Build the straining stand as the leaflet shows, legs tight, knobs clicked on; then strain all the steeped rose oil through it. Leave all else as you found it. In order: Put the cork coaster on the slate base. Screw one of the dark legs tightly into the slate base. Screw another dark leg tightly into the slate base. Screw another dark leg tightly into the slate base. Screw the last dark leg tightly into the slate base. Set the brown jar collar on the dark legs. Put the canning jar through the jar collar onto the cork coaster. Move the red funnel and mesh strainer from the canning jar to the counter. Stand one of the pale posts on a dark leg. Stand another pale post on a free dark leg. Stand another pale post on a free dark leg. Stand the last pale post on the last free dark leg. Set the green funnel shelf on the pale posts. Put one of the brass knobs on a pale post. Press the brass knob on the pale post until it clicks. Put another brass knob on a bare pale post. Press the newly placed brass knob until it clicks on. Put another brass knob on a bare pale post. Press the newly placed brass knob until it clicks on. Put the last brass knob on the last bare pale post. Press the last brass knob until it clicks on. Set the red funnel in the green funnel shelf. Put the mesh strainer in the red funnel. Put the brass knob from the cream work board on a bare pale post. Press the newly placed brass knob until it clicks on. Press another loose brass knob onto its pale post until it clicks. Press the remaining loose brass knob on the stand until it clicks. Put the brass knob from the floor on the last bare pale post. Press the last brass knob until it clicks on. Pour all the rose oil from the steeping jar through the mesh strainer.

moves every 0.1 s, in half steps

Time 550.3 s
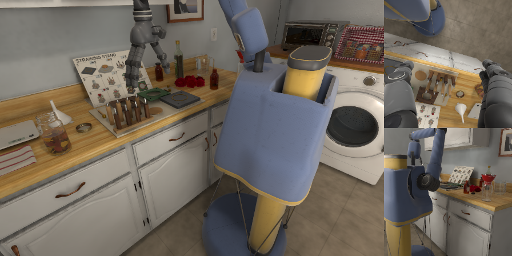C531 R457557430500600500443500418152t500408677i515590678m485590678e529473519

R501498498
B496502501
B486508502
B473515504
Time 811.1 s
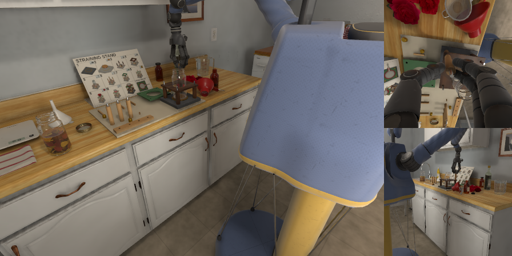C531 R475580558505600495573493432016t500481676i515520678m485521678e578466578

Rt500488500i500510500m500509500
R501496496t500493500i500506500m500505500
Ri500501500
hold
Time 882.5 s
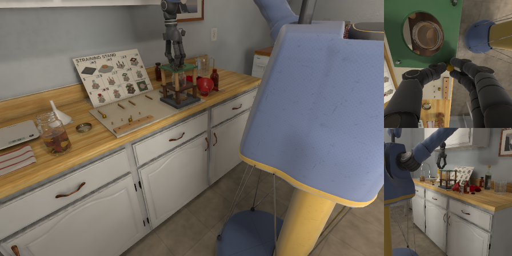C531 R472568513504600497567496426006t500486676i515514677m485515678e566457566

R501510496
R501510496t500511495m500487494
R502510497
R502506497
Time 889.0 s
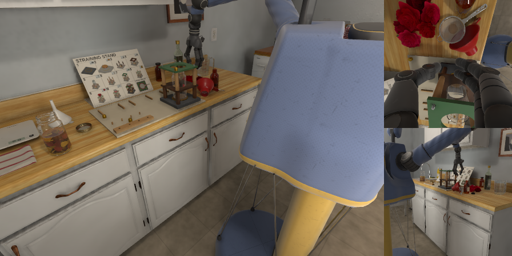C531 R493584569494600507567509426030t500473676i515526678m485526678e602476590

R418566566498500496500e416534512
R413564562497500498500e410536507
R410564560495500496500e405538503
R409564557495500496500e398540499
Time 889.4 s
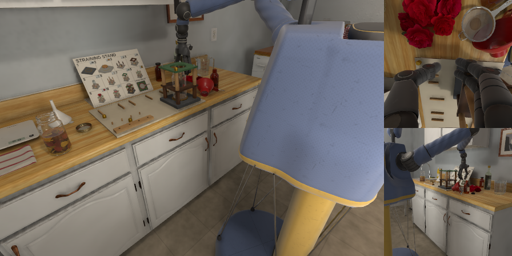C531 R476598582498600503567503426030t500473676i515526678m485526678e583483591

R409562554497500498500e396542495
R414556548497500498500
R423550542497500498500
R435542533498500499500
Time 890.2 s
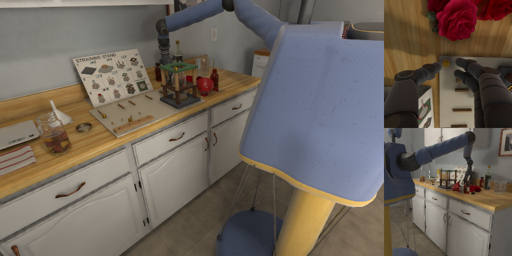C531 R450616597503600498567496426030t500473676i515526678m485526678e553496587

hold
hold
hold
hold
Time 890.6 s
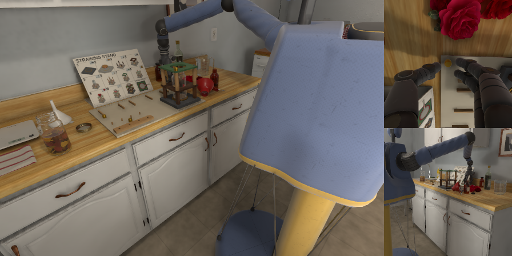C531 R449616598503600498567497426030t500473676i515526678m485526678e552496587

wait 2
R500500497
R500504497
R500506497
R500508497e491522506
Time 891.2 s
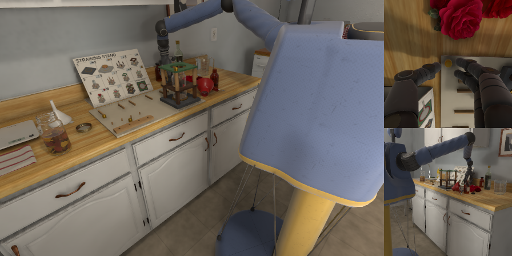C531 R449618598503600498567497426030t500473676i515526678m485526678e552497587

R500508497e491526508
R500510497e493528510
R500508497e492522507
R500508497e492518504
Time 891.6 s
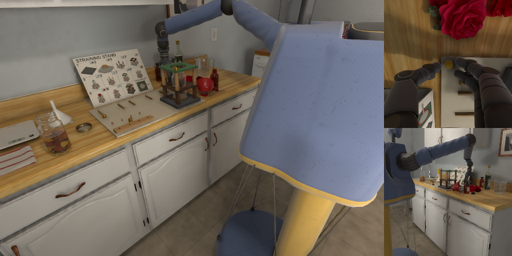C531 R448620598503600498567496426030t500473676i515526678m485526678e552500588

R501508498e490516503
R502510497
R502510497
R502510497
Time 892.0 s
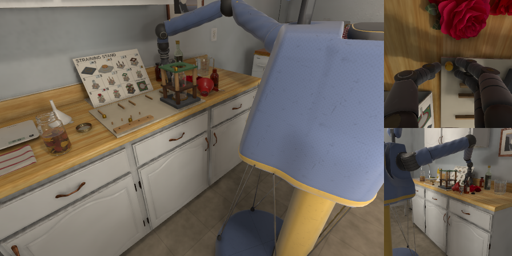C531 R448623598503600498567497426030t500473676i515526678m485526678e552502589

R500504497
R500496497
hold
hold
hold
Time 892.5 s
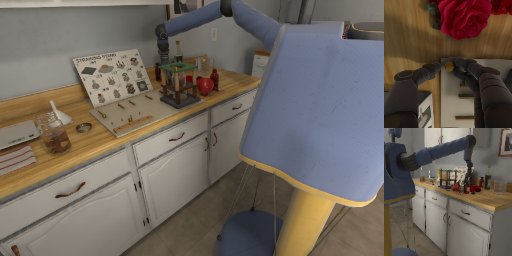C531 R448623598503600498567496426030t500473676i515526678m485525678e551502589

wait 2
Rt500503500i500497500m500498500
Rt500504500i500495500m500496500
Rt500504500
Rt500504500i500495500m500496500
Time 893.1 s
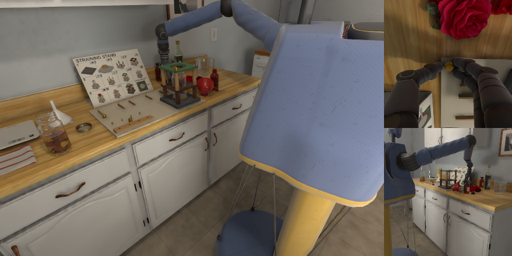C531 R448623598503600498567496426023t500477676i515522678m485522678e551502589

Rt500504500i500495500m500496500
Rt500504501i500495500m500496501
Rt500504500i500494499m500496500
Rt500505500i500494500m500496500
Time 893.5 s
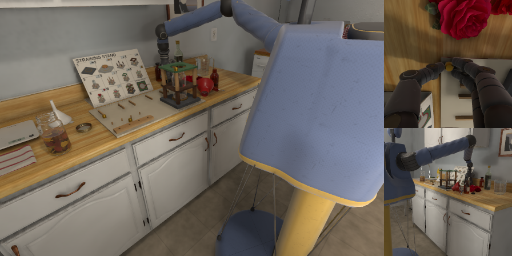C531 R448623598503600498567496426014t500481677i515517678m485518678e551502589

Rt500505500i500495500m500495500
Rt500501500i500499500m500495500
Rt500499500m500495500
Rt500503499i500497499m500499499
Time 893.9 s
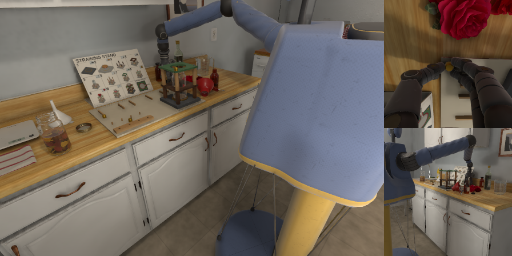C531 R448623598503600498567496426011t500482677i515516678m485515679e551502589

Rt500509497i500493498m500496498
Rt500514495i500490497m500492497
Rt500515494i500488496m500490496
hold
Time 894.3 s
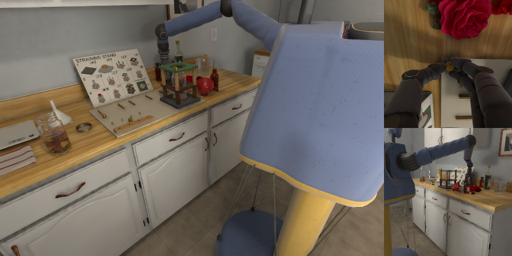C531 R448623598503600498567496426007t500484677i515515678m485513677e551502589

Rm500492497
Rt500512495i500490496m500494498
Rt500511496i500491497m500496499
R502496497t500513495i500490496m500494498
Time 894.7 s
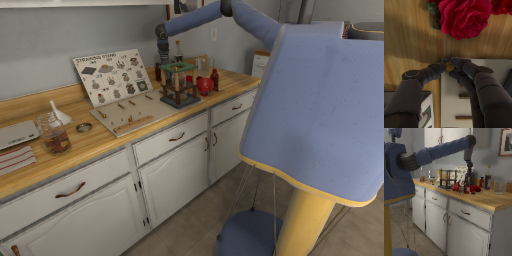C531 R448623598503600498567497426007t500484677i515514678m485513677e551502589

R504478498503500502500t500514494i500489496m500493497
R507456498508500506500
R520426497518500516500
R535408494528500526500i500488495
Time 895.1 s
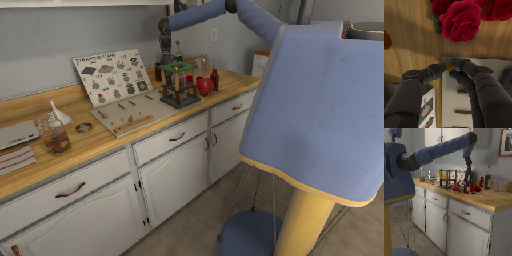C531 R451613598495600507567508426006t500485676i515515678m485513677e559498590

R550394483531500528500e621444519
R563392470528500526500e618446509
R572396454521500518500e610452503
R579406445514500511500e600462500
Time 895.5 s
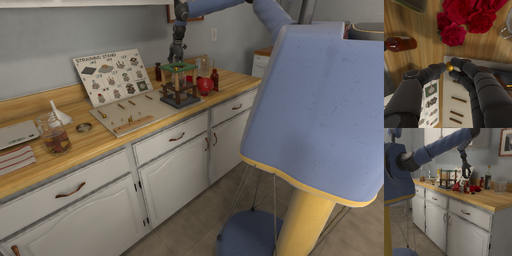C531 R462594594479595524563532429006t500485676i515515678m485513677e584486593

R583416437506500505500e588464496
R586424432e579470495
R588430426496500495500e569474492
R592436421492500491500e563476490
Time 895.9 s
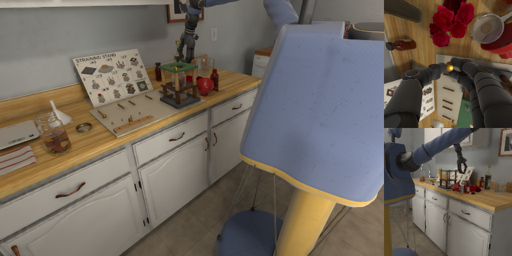C531 R482576579477594526563535431006t500485676i515515678m485513677e602478591

R587440415488500489500e552474487
R581442409485500486500e543472483
R569448399483500482500e520470480
R553452390480500480500e501466476
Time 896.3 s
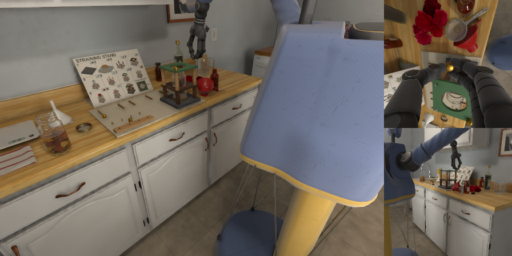C531 R499566560484597518565524428006t500485676i515515678m485513677e612472588

R527466385477500478500e476444459
R503478387475500476500e452444454
R481490403477500478500e434464468
R469500422479500482500e429488484
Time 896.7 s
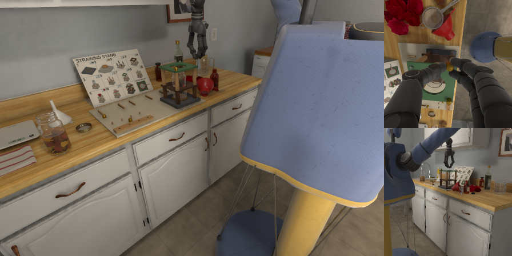C531 R499562538499600504567504426006t500485676i515515678m485513677e603461579

R468506446485500486500
R475506464489500492500
R486502479
R496498489496500499500
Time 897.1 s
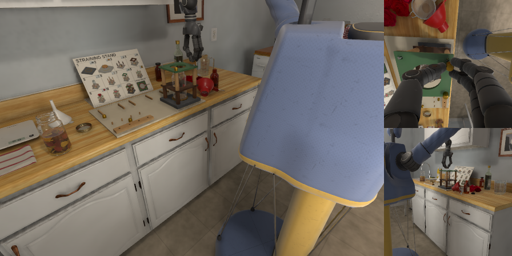C531 R495564532504600497567495426006t500485676i515515678m485513677e594461577

hold
hold
R498498496
hold
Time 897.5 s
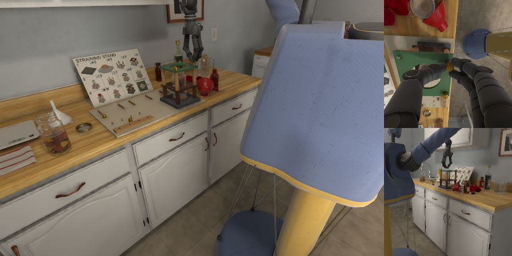C531 R495564532504600497567495426006t500485676i515515678m485513677e593461578

hold
R498498496
hold
hold
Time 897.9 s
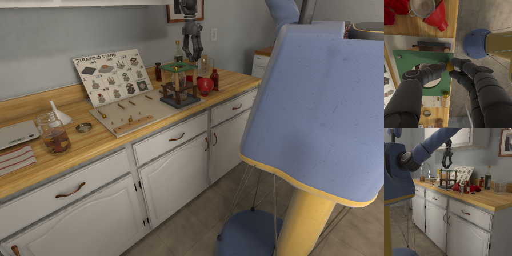C531 R495564532504600496567495426006t500485676i515515678m485513677e593461578

hold
hold
hold
hold
hold
R502496497
hold
R502496497
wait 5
R502500497501500498500
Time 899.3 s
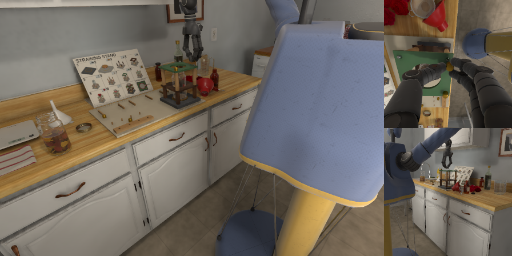C531 R495564532504600496567495426006t500485676i515515678m485513677e593461578

R503502500502500497500e496494495
R503506502504500498500e496492492
R503506502504500498500e496492492
R505506504502500497500e496492492
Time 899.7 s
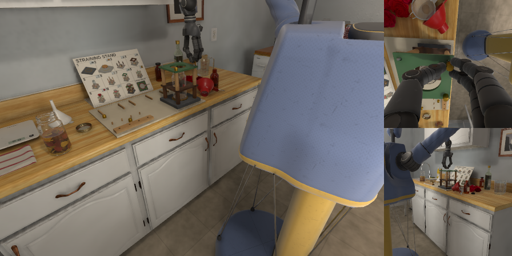C531 R496565533506600499567495426006t500485676i515515678m485513677e592459576

R503506502e497490490
R502508501501500498500e500490490
R501508498
R501508496
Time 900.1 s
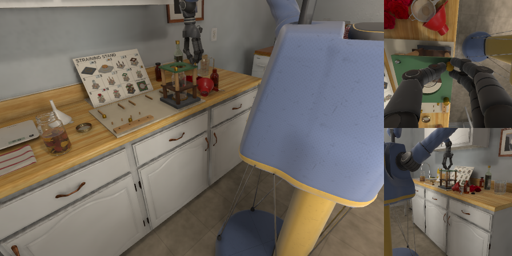C531 R496567534507600499567495426006t500485676i515515678m485513677e592457573

R501508496
R500510497
R500510497
R502510497
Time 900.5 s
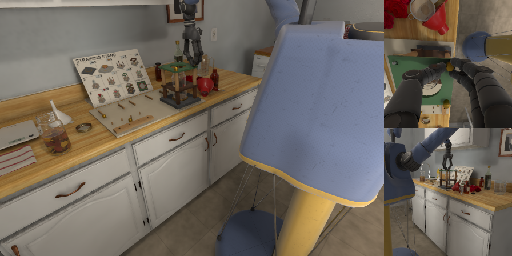C531 R496569534507600499567495426006t500486676i515515678m485513677e591458574

R501496496t500512495i500487495
hold
R500498497
hold
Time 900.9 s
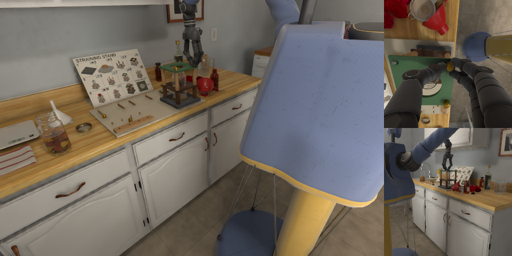C531 R496569534507600499567495426006t500486676i515515678m485513677e591458574

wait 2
Rt500509496i500489496m500495498
Rt500503499i500496499m500498500
Rt500499500i500501500m500501500
Rt500498500i500502500m500502500
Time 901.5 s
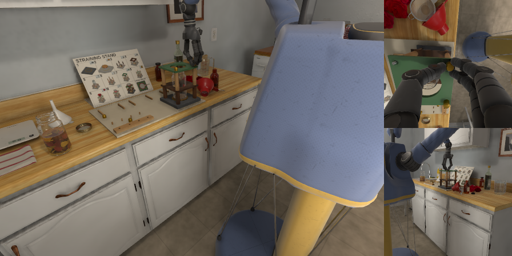C531 R496569534507600499567495426007t500485676i515516679m485514678e591458574

Rt500497500i500503500m500503500
Rt500496500i500504500m500504500
Rt500489500i500510499m500511500
Rt500487500m500511500
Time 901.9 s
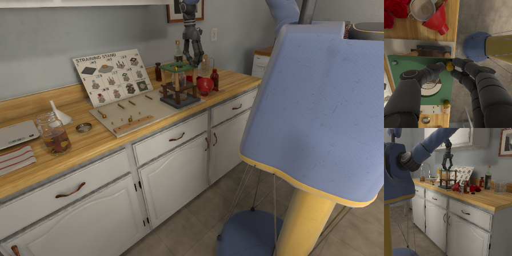C531 R496569534507600499567495426016t500481676i515521679m485518678e591458574

Rt500487500i500506499m500507500
Ri500501500
Rt500495500
Rt500497501
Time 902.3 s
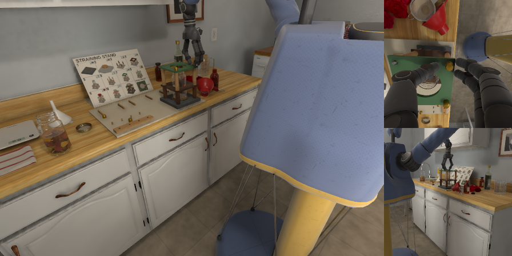C531 R496569534507600499567495426034t500469676i515526678m485526678e591458574

Rt500499501
hold
Rt500501501
Rt500501501
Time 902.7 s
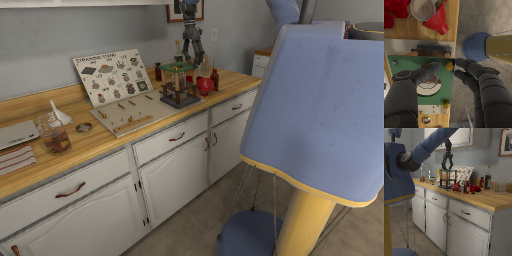C531 R496569534507600499567495426033t500470676i515525678m485526678e591458574

R502486497t500501501
R504466495502500501500t500501501
R511460486504500505500t500502500
R526476469507500510500
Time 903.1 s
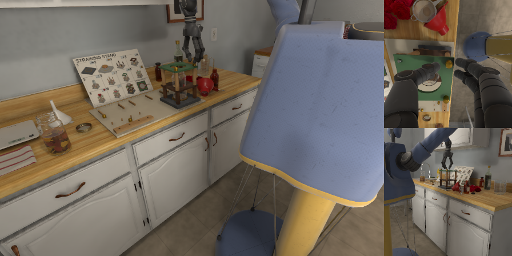C531 R497564533505600500567497426032t500471677i515525678m485526678e594456573

R532494464508500513500t500502499e542500507
R528502469506500512500e537502508
R518502479504500508500
hold
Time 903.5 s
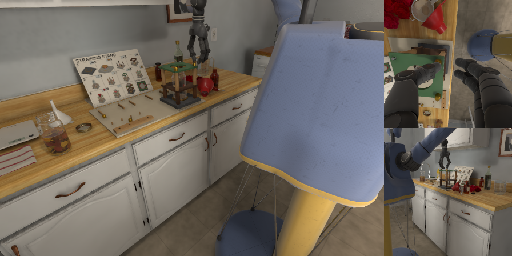C531 R502564528497600505567506426030t500473676i515525678m485526678e601456574

hold
hold
hold
R501498496
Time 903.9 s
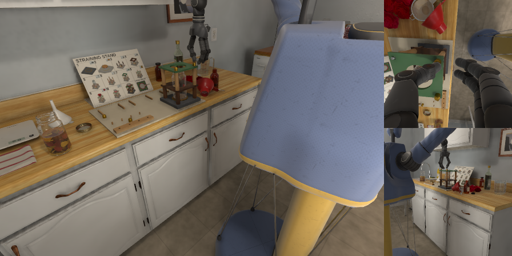C531 R502564528497600505567506426030t500473676i515525678m485526678e601456574

R501504496
R501508496
R500510497
R502512497
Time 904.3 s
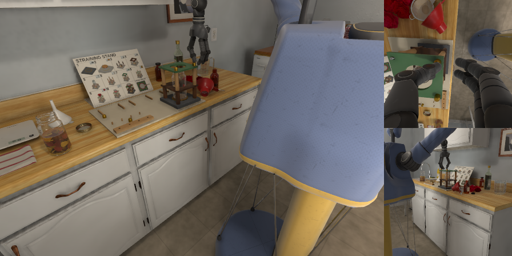C531 R502566528496600505567506426029t500474676i515525678m485526678e600456574

R502516497t500499501
R502518497
R501518498t500498502
hold
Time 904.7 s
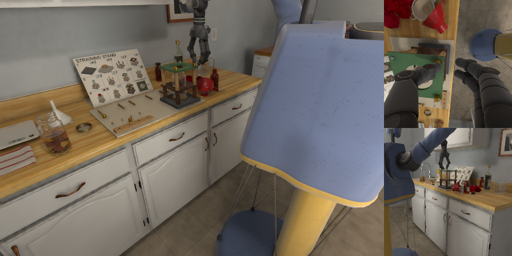C531 R502566528495600506567508426028t500475675i515525678m485526678e600456575

R502518497t500497503
R502498497498500499500
Rt500496503
Rt500497502
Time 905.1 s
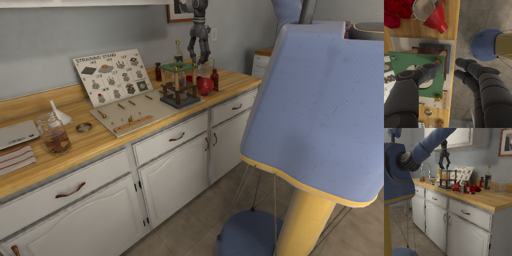C531 R502566528495600507567508426030t500473677i515525678m485526678e601457575

R501502496t500498501
hold
Rt500499500
R502502497498500496500
R498488496498504496500
